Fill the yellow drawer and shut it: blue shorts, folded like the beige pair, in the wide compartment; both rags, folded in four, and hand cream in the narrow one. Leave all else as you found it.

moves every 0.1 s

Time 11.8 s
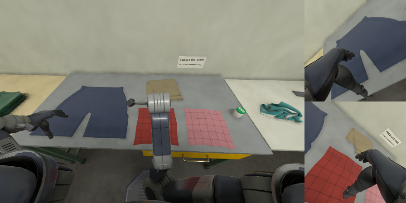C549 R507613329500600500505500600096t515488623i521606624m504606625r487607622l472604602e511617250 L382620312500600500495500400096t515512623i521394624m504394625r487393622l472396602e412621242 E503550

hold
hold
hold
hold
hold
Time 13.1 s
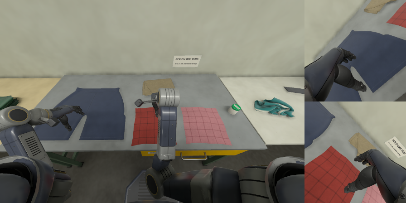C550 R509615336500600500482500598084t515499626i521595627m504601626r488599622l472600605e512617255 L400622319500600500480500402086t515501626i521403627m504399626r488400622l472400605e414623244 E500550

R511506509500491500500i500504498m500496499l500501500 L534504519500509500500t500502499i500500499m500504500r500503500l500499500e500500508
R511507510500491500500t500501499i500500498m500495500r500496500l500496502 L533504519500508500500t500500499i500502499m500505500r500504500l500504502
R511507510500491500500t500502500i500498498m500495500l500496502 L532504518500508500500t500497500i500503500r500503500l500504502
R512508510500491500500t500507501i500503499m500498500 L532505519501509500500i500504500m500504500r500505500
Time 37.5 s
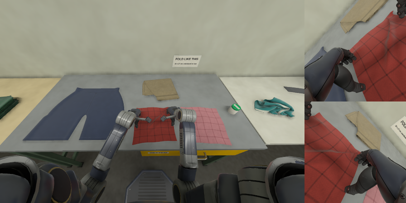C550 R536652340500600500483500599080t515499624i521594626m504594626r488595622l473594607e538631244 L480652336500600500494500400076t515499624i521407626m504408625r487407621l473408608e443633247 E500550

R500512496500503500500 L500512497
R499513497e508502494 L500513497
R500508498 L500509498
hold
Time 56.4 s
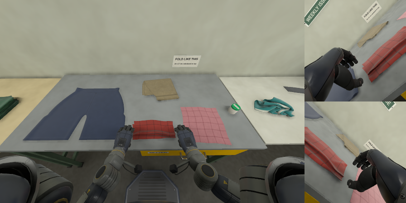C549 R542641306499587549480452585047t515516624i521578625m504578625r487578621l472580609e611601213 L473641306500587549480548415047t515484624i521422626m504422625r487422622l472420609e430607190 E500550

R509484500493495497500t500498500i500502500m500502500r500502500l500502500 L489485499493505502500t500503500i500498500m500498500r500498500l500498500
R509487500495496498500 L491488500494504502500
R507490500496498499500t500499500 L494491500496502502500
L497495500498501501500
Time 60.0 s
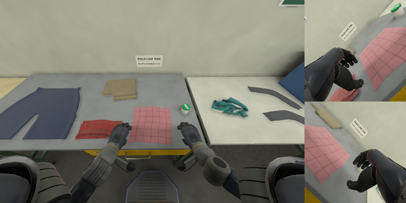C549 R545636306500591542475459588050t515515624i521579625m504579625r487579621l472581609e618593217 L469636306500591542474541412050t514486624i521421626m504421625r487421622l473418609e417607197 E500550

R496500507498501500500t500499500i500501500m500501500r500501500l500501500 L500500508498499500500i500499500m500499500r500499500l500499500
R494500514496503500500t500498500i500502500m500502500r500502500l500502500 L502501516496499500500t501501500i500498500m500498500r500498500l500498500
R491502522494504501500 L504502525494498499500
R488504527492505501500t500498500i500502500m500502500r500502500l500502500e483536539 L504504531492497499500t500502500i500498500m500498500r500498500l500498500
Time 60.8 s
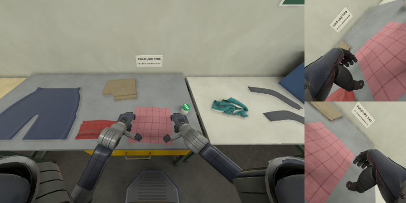C550 R538641322501597524486477596057t515511624i521582625m504583625r487583621l472585609e601618238 L472641324500597523481523405057t515489624i521417626m504417625r488417622l472414609e435629224 E500550

R491512519492505501500t500498500r500502500e444533503 L503512521492497500500
R492514518492505501500t500498500i500502500m500502500r500502500l501502500e439529500 L502514520492497500500t500502500i500498500m500498500r500498500l500498500
R493515516492505501500e433524498 L502515517491497499500l500499500
R493516513492505501500e428516496 L502516515492497499500r500499500
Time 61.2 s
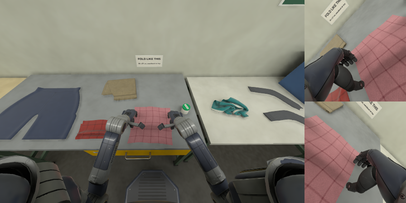C550 R534648330500600509495491599061t515509624i521585625m504585625r487586621l473588609e575631238 L474648334500600508486508401061t515491624i522415626m504415625r488415622l472412609e448633236 E500550

R494518510493504500500 L502518512493498499500
R496519508495503500500 L501519508495499500500
R497517505496502500500 L500517505496499500500
R498513503 L500513503497499500500
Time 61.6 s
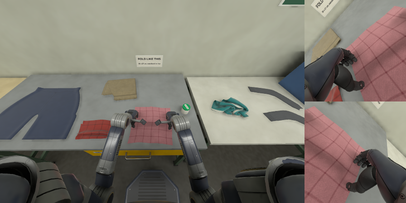C550 R533655333500600501499499600061t515509624i521585625m504585625r487586621l473588609e554633237 L475655337500600501487501401061t515491624i522415626m504415625r487414622l472412609e453633241 E500550

R499507501499500500500 L501507501
hold
hold
hold
hold
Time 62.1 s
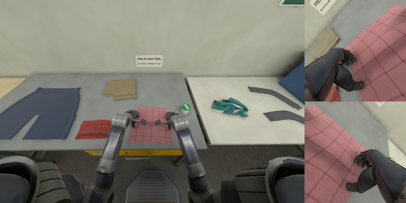C550 R532657334500600500499500600061t515509624i521585625m504585625r487586621l473588609e552633237 L475657337500600500488500401061t515491624i522415626m504415625r487414622l472412609e453633241 E500550

hold
hold
R501499499
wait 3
R500501499 L500501499
R500502499 L500502499
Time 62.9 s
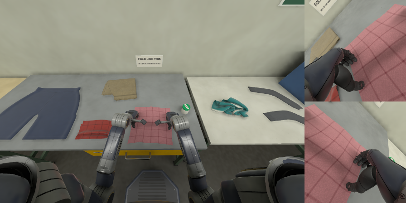C550 R532657334500600500499500600061t515509624i521585625m504585625r487586621l473588609e553633237 L475657337500600500488500401061t515491624i522415626m504415625r487414622l472412609e453633241 E500550

R500503499 L500503499
R500503499 L500502500
L500501500
L500502499
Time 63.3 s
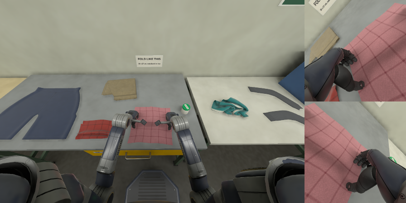C549 R532658334500600500499500600061t515509624i521585625m504585625r487586621l473588609e554633237 L475658338500600500488500401061t515491624i522415626m504416625r487414622l472412609e453633241 E500550

R500501499
Rm501500501 Lm500499501
R500502499t500499500 Li499499500m500498501
hold
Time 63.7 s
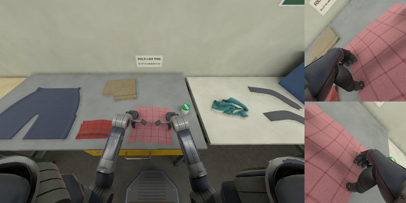C549 R533658334500600500499500600061t515509624i521585625m504585625r487586621l473588609e554633237 L475658338500600500488500401061t515492624i521415626m504415625r487414622l472412609e453633241 E500550

Rt500505500i500495500m500495500r500495500l500496500 Lt500495500i500504500m500505500r500505500l500506500
R500501499
Rt500505500i500495500r500495500l500497500 Lt500495500i500504500r500505500l500506500
R500502499t500505500i500495500m500495500r500495500l500497500 Lt500495500i500505500m500505500r500505500l500506500
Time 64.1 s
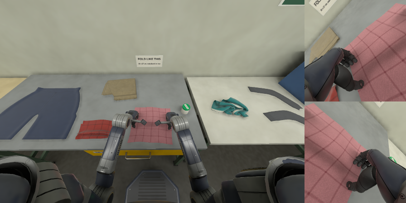C549 R533658334500600500499500600054t515512624i521580625m504581625r487581621l473584610e554633237 L475658338500600500488500401055t515488624i521418626m504419625r487419622l472418609e453633241 E500550

Ri500495500m500495500r500495500l500497500 Li500505500m500505500r500505500l500506500
R500501499t500504500i500495500r500495500l500497500 Lt500496500i500505500r500505500l500506500
Rt500505500i500495500m500495500r500495500l500497500 Lt500496500i500506500m500505500r500505500l500506500
Ri500495500m500496500r500495500l500497500 Lt500496500i500506500r500505500l500506500
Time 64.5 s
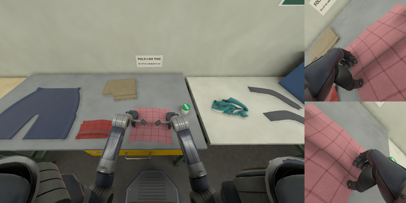C549 R532658334500600500499500600045t515515624i521575625m504576625r487575621l473580610e554633237 L475658338501600500488500401046t515485624i521424626m504424625r488425622l472426609e453633241 E500550

R500502499t500505500i500495500m500496500r500495500l500497500 Lt500495500i500506500m500504500r500505500l500506500
Rt500505500i500495500m500496500r500495500l500497500 Lt500495500i500506500m500504500r500505500l500505500
Ri500494500m500496500r500495500l500497500 Lt500495500i500506500m500504501r500505500l500505500
Rt500505500i500494500m500496500r500495500l500497500 Lt500495500i500507500m500504501r500505500l501505500
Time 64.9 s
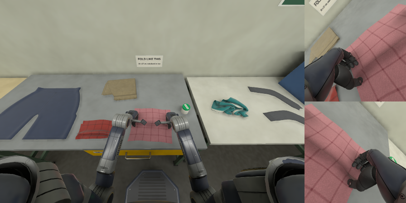C549 R532658334500600500499500600038t515518624i521570626m504571625r487569621l473577610e554633238 L475658338501600500488500401037t514481624i521429626m504429625r488431622l472432609e453633241 E500550

R500501500t500505500i499494500m500496501r500495500l500497500 Lt501495500i500507500m500505500r500505500l501505500
Rt500506500i499494500m500496501r500495500l500496500 Lt501495500i500507500m500505500r500505500l500505500
Rt500506500i500494500m500495500r500495500 Lt500495500i500507499m500505500r500505500l500504500
Rt500506500i500493500m500495500r500495500l500496500 Lt500494500i500508499m500505500r500505500l500504500
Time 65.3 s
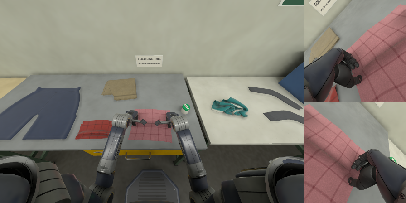C549 R532658334500600500499500600027t515523625i521563626m504566626r487563621l473572610e554633237 L475658338501600501488501401025t515475625i521436626m504435625r488437622l472439609e453633241 E500550

Rt500506500i500493500m500495500r500495500l500495500 Lt500494500i500507500m500505500r500505500l500505500
R501502499t500506500i500493500m500495500r500495500 Lt500494500i500505500m500505500r500505500
Rt500506500i500492499m500495500r500495500l500494500 Lt500493500i500506500m500505500r500505500l500505500
Rt500506500i500492499m500495500r500495500l500494500 L499502499t500493499i500507499m500505499r500506500l500505500
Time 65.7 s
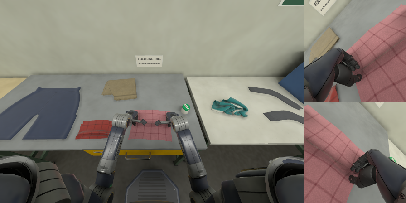C549 R532658334500600500499500600014t515529625i521556626m504560625r487557622l473567610e554633238 L475658338501600500488500401015t515471625i521443626m504440626r487443622l472444609e453633241 E500550

R501501499t500506500i500492499m500495500r500495500l500494500 Lt500491499i500508499m500505500r500506500l500505500
Rt500507500m500495500r500495500l500494500 Lt500492499i500507498m500505500r500506500l500504500
Rt500507499i500497499m500494500r500495500l500494500 L500501499i500506498m500505500r500505500
R500502500m500494500r500496500l500494500 Lt500493500m500506500
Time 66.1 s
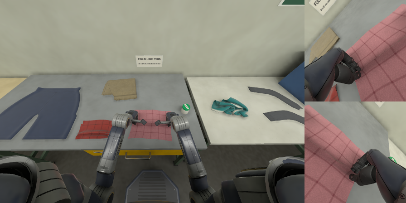C549 R532658334500600500499500600002t515534626i522549625m504553626r487550622l472558610e554633238 L475658338500600500488500401001t515464625i521452625m504446626r487451622l472450609e453633241 E500550

Rt500503499m500494499l500494499 L500502499t500493500m500506500
Rt500508498i499498499m500498499l500493499 Lt500491499m500501499
R501501499t501516495i499494498m500497498 Lt501491497i499501500m500504498
Rt502524492i499491496m500496497 Lt502483494i499505498m500506497
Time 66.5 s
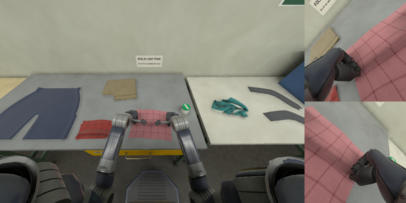C549 R532658334500600500499500600001t515535625i521549625m504551626r487547622l472550609e554633238 L475658338500600500488500401000t515461626i522452625m504448626r487453622l472451609e453633241 E500550

Rt503525491i499489496m500494497 Lt502478491i498509497m501508497
R500502500 Lt502478491i499510496m501508496
Rt502524491
Rt502525491i497488495m501493497
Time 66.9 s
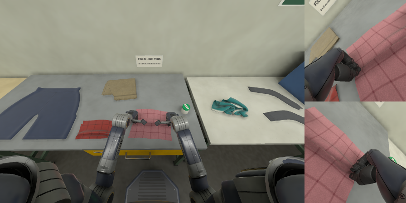C549 R532658334500600500499500600000t515536625i522549625m503551626r487547622l472549609e554633238 L475658338500600500488500401000t513456624i522452625m504450626r487453622l472451609e453633241 E500550

Lm500507497
hold
L499503499
hold
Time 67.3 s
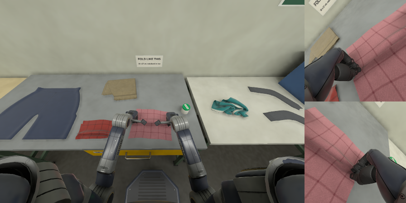C549 R532658334500600500499500600000t514536625i520549625m503551626r487547622l472549609e554633238 L475658338501600500488500401000t513452622i523454624m503451625r487453622l472451609e453633241 E500550

hold
hold
R501498500 L499499499
R502495500 L499495499
R502490500 L499490499
